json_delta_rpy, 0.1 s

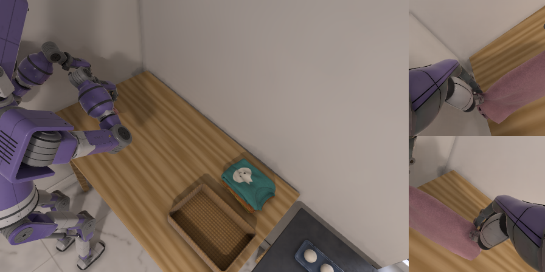R 480 42 964, 0 -1 -100, 99 -12 0, 0, tips 20 45 121, 23 62 126, 4 58 125, -13 53 122. L 512 228 963, 0 0 -100, -99 14 0, 0, tips 18 -44 122, 21 -59 127, 4 -50 124, -13 -48 122. Base. Camera -110 -754 1888, 58 25 -77, 54 -83 13

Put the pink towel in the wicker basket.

{"right": {"position": {"x": 0.3, "y": -3.0, "z": 1.0}, "rotation": {"roll": 0.2, "pitch": 0.1, "yaw": 0.3}}, "left": {"position": {"x": -0.3, "y": -2.7, "z": 1.5}}}
